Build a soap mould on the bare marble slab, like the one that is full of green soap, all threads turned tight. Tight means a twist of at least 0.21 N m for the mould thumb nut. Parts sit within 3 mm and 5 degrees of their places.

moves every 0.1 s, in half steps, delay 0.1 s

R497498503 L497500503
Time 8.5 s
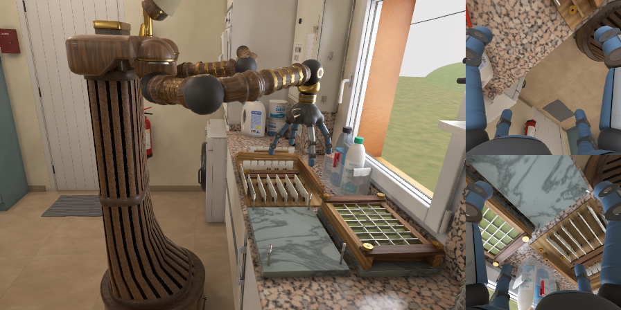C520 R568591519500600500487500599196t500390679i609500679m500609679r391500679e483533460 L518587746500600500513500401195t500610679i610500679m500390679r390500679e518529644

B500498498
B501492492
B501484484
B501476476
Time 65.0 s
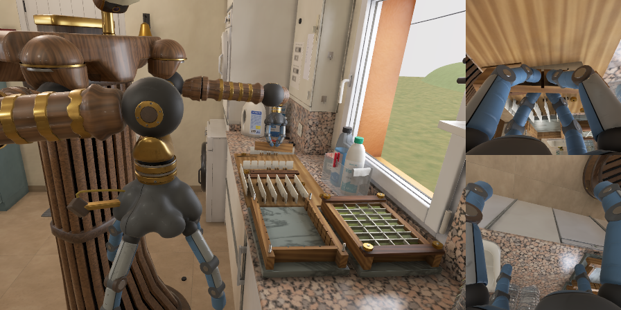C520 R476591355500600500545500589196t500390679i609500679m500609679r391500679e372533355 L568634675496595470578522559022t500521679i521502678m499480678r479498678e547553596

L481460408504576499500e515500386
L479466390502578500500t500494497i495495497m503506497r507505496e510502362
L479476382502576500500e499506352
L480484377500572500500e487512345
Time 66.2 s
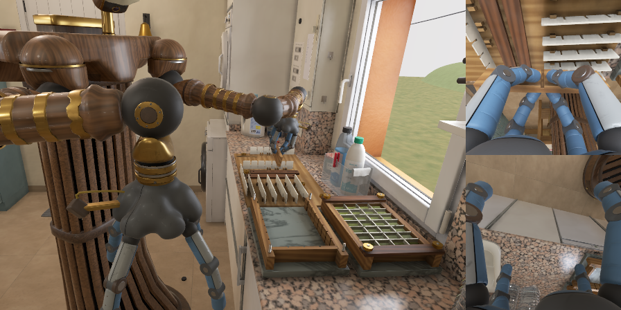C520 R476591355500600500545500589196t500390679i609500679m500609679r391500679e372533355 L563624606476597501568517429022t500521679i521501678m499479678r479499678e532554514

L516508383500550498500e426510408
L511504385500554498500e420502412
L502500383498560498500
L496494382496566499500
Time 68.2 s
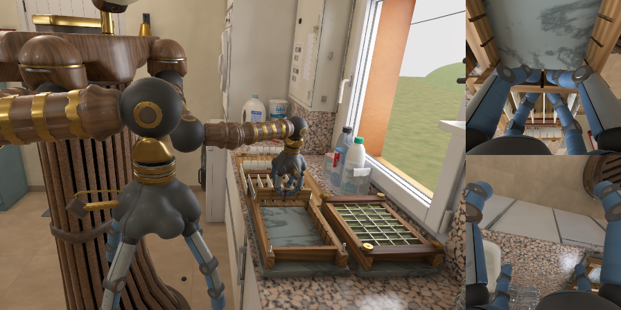C520 R476591355500600500545500589196t500390679i609500679m500609679r391500679e372533355 L560639530498598518435513425022t500521678i521501678m499479678r479498678e470563468

L501498504
hold
hold
hold
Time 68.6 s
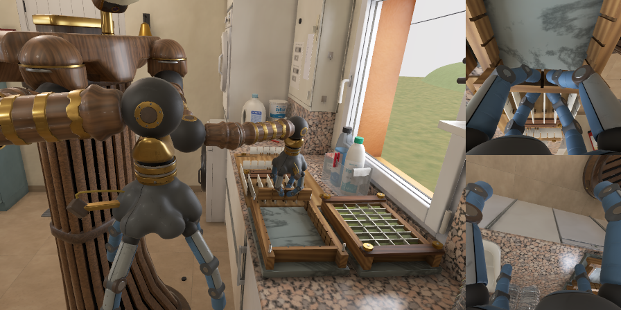C520 R476591355500600500545500589196t500390679i609500679m500609679r391500679e372533355 L560639531498598518435512425022t500521678i521501678m499479678r479498678e471563468

L497502505496500499500
L495504505491498496500
L495504507489496496500
L497504505489496498500
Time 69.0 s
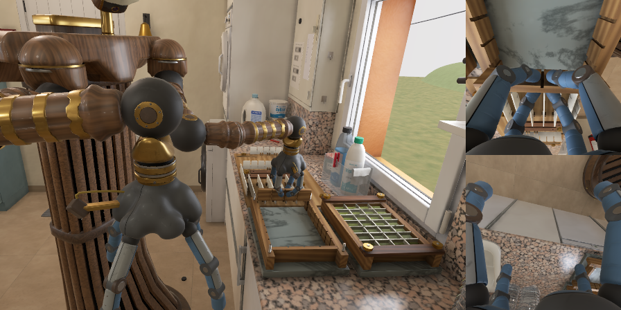C520 R476591355500600500545500589196t500390679i609500679m500609679r391500679e372533355 L560639531500599514436510424022t500521678i521501678m499479678r479498678e471563468

hold
L500500502498500498500
hold
hold
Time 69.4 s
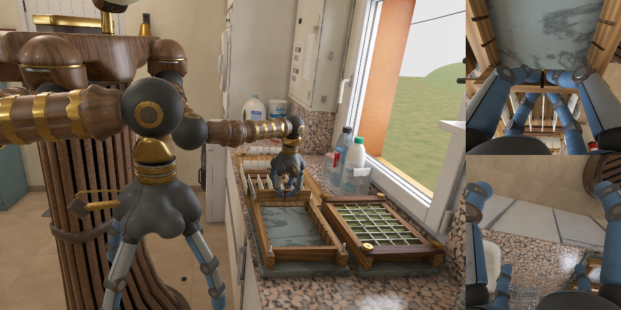C520 R476591355500600500545500589196t500390679i609500679m500609679r391500679e372533355 L560640531500600510437508422022t500521678i521501678m499479678r479498678e472561469

L498500502
L498500500
L498500500
L498502502
L499506504e504496501
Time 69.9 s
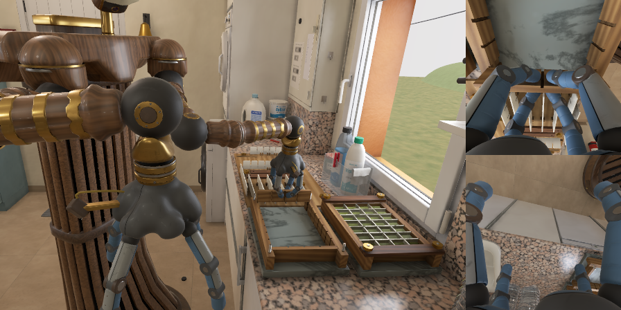C520 R476591355500600500545500589196t500390679i609500679m500609679r391500679e372533355 L560640530500599510437508422022t500521678i521501678m499479678r479498678e472562468

L498510502e502502502
L498512502e500510502
L498516502e500512502
L498526502e503514503
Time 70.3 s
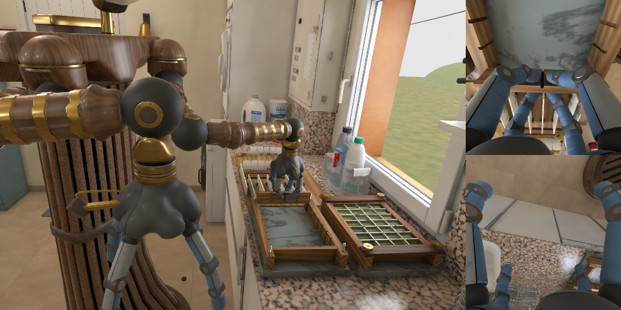C520 R476591355500600500545500589196t500390679i609500679m500609679r391500679e372533355 L560643530500599510437508422022t500521678i521501678m499479678r479498678e472562469

L499534504
L499538504
L498536502
L498526502
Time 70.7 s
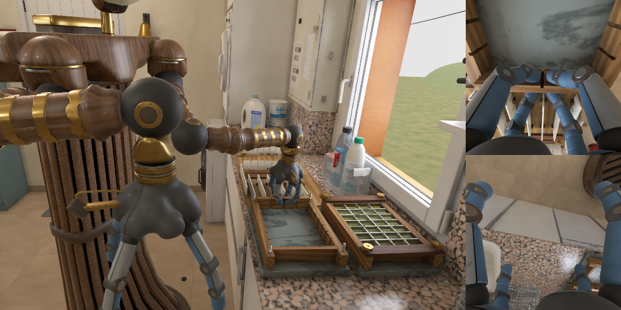C520 R476591355500600500545500589196t500390679i609500679m500609679r391500679e372533355 L560650531500599510437508422022t500521678i521501678m499479678r479498678e472566469

L498516502
hold
L498500502
hold
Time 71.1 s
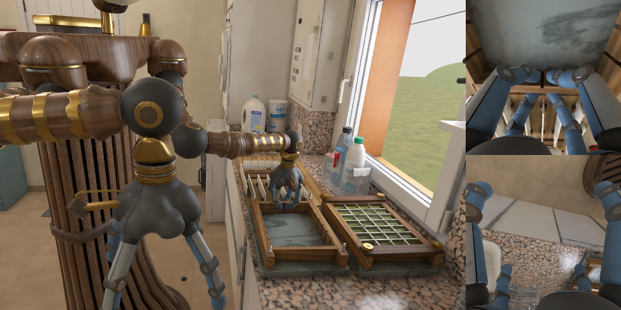C520 R476591355500600500545500589196t500390679i609500679m500609679r391500679e372533355 L560654530500599510437508422022t500521678i521501678m499479678r479498678e472569470

hold
Lt500497498i497498498m503504498r503503498
Lt500499500i499500500m500501500r501500500
L499498504t500501500i501500500m500499500r499500500
L499494504t500502500i502499500m500498500r498500500
L498484502t500502500i503499500m501497500r498501500
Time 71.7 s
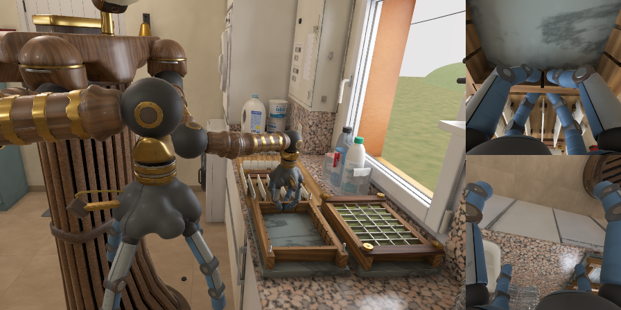C520 R476591355500600500545500589196t500390679i609500679m500609679r391500679e372533355 L560654531500599510437508422024t500522679i522502678m498478679r478498678e472569470

L498472502t500502500i503499500m501497500r497501500
L498466502t500505500i506499501m501495500r495501500e503478497
L498470502i504499501r496501500
L500482502r497501500
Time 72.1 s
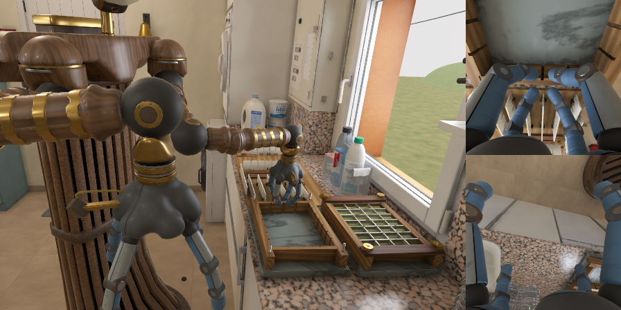C520 R476591355500600500545500589196t500390679i609500679m500609679r391500679e372533355 L560648530500600510437508422033t500526679i527501678m499474678r474498678e472566469

Lm501498500
Li501500500
hold
L498498509t500498500i498500500m500502500r502501500
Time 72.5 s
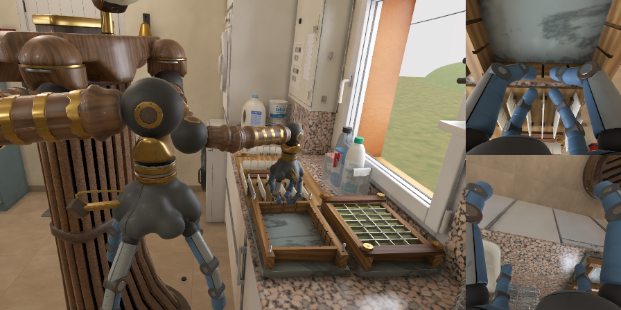C520 R476591355500600500545500589196t500390679i609500679m500609679r391500679e372533355 L560647530500599510437508422037t500528679i528500679m500472678r472499678e472564469

L498496529t500495500i496500500m500504500r504501500
L498496556
L498494589498500500500t500495500i495500500m500504500r504500500e550502519
L497492612i496500500m500504500r504500500e568500530
